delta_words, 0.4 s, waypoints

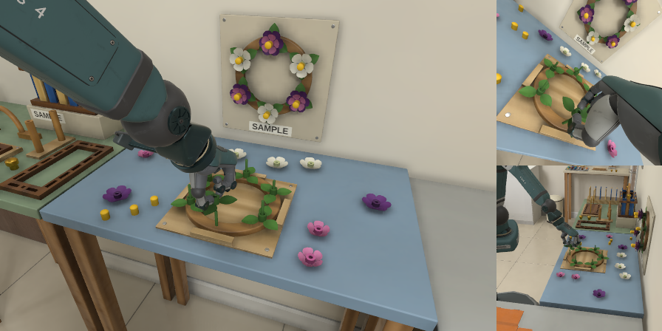R -51 340 428, 0 100 0, 56 0 83, 3, tips 18 33 106, 18 60 108, 7 43 67. Base. Camera 407, 1 52 85, 100 -2 0

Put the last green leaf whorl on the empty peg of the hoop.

R right 8 down 2 near 7 tipaway 0 close 3t500502499i500498499m500500500 B500500500
